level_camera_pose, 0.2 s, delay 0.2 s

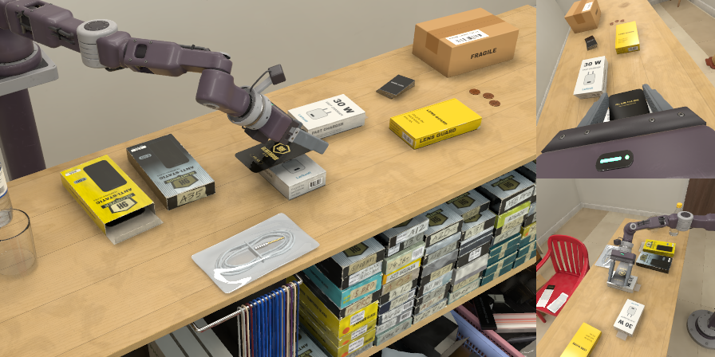R 68 793 1184, 64 64 43, 56 1 -83, 72. Camera 867, -1 60 80, 100 1 0
R517698546564564543556501417072

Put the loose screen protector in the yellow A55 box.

R517698545564564542554500416063
